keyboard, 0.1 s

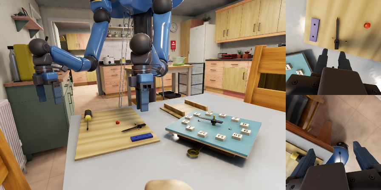R -420 164 651, 0 100 0, -91 0 42, 94. L -10 177 536, -2 100 -8, -38 6 92, 29. Base. Camera 267, -1 24 97, 100 5 0

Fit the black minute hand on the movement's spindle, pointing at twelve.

L> a3 f10 w1 i1 q3
